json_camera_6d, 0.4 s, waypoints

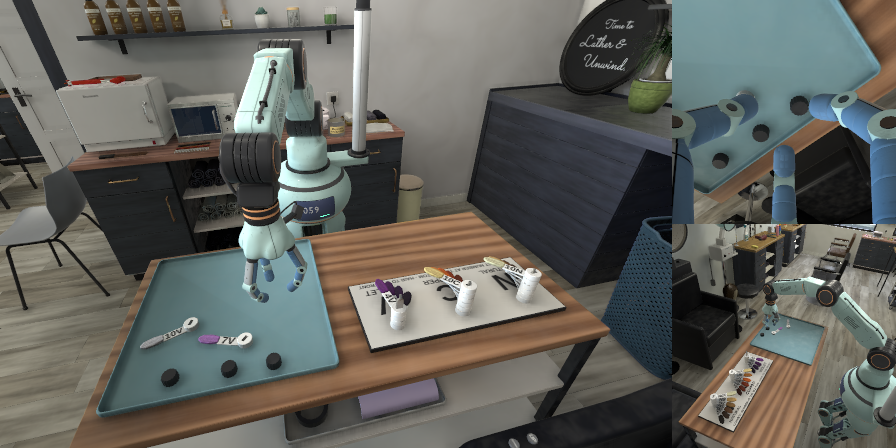R -116 115 602, 3 85 53, 48 45 -75, 44, tips 0 -30 146, 26 15 146, -26 15 146. Base. Camera 567, -3 -85 -53
{"arm": {"position": [-0.116, 0.115, 0.602], "rotation": [0.875, -0.279, 0.395, 0.483, 0.450, -0.751], "gripper": 0.044, "thumb": [0.000, -0.030, 0.146], "index": [0.026, 0.015, 0.146], "middle": [-0.026, 0.015, 0.146]}, "base": [0.000, 0.000, 0.000]}

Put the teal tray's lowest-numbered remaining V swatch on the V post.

{"arm": {"position": [-0.115, 0.115, 0.602], "rotation": [0.876, -0.278, 0.394, 0.481, 0.452, -0.751], "gripper": 0.044, "thumb": [0.000, -0.031, 0.147], "index": [0.027, 0.016, 0.147], "middle": [-0.026, 0.015, 0.146]}, "base": [-0.003, -0.052, 0.000]}
